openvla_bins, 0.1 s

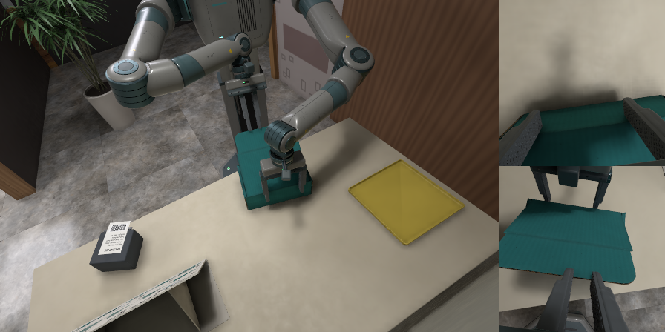R 17 -141 883, 21 90 39, -97 24 -4, 24. L 120 91 864, 14 66 74, -97 24 -3, 110. Base. Camera 790, -14 -66 -74

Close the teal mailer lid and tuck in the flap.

128 128 128 128 128 128 47 128 128 128 128 128 128 220 128 128 128
